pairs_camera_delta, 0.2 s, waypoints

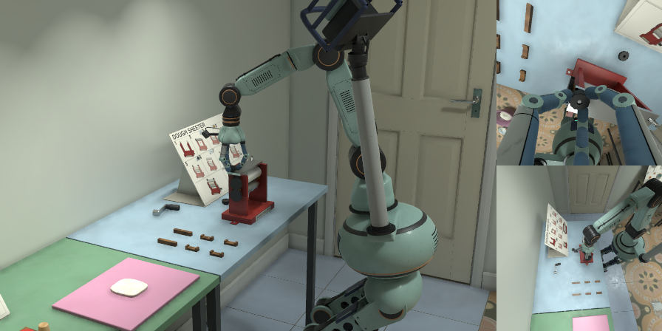R -56 4 2120, 1 96 30, 60 -24 76, 25, tips 0 -20 146, 20 7 145, -13 15 146. Base. Camera 835, -1 -95 -30

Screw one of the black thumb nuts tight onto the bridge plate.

position x=+0 y=-1 z=+1 rotation rx=+0.0 ry=+4.5 rz=+1.4 grip=-15 thumb thumb_x=+0 thumb_y=+19 thumb_z=-10 index index_x=-29 index_y=-4 index_z=-15 middle middle_x=+17 middle_y=-24 middle_z=-15 | base forward=+0 left=+0 turn_left=+0.0
